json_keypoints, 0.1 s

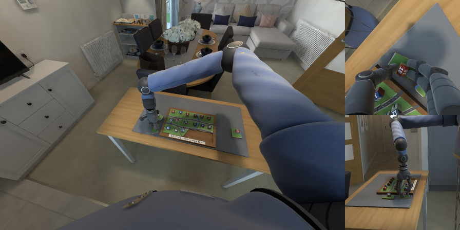R 620 125 44, 0 0 -100, 88 48 0, 21, tips 0 -22 176, 15 21 178, -15 21 178. Base. Camera 135 -4 766, 63 -1 -77, -2 -100 0
{"arm": {"points": [620.9, 124.6, 164.4, 602.6, 115.3, 44.4, 638.4, 134.9, 44.4], "thumb": [0.0, -22.3, 176.5], "index": [15.2, 20.7, 178.1], "middle": [-15.2, 21.2, 178.1]}, "base": [0.0, 0.0, 0.000]}

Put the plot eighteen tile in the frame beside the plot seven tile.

{"arm": {"points": [620.9, 124.6, 164.5, 606.0, 117.2, 44.5, 635.0, 133.0, 44.5], "thumb": [0.0, -15.9, 174.0], "index": [15.2, 15.2, 176.1], "middle": [-15.2, 15.8, 176.1]}}
